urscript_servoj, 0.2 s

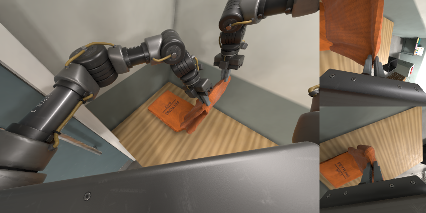R joints 123 31 -141 91 -77 30 -167, 511 -410 431, -23 -21 -95, -80 -52 31, 7. L joints 88 -14 -83 77 -60 18 133, 378 -257 430, -36 -56 -74, -67 -40 63, 7. Torso joints 945. Base. Head -8 56. Camera 123 -12 829, 55 -8 -83, -14 -99 0
servoj([2.1492, 0.5334, -2.4628, 1.5898, -1.3476, 0.5292, -2.9202]) # right
rq_move(239) # right
servoj([1.5368, -0.2445, -1.4470, 1.3494, -1.0511, 0.3072, 2.3190]) # left
rq_move(238) # left
set_torso([0.945])
set_base([0.000, 0.000, 0.0000])
set_head([-0.1407, 0.9789])

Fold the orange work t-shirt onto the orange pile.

servoj([2.1397, 0.5207, -2.4661, 1.5668, -1.3465, 0.5359, -2.9323]) # right
rq_move(242) # right
servoj([1.5365, -0.2421, -1.4503, 1.3361, -1.0505, 0.3175, 2.3091]) # left
rq_move(244) # left
set_base([-0.001, 0.000, 0.0018])
set_head([-0.1388, 0.9786])
